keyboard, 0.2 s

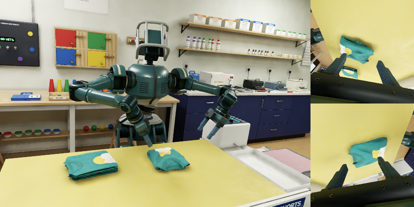R -7 410 979, 42 86 30, -37 -14 92, 80. L 290 396 1092, -50 86 -7, 35 13 -93, 80. Base. Camera 1368, 2 23 97, 100 -8 0

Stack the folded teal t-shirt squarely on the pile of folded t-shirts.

R> d1 f1 w11 k1 x2 L> a9 f3 w6 k1 l1 x2
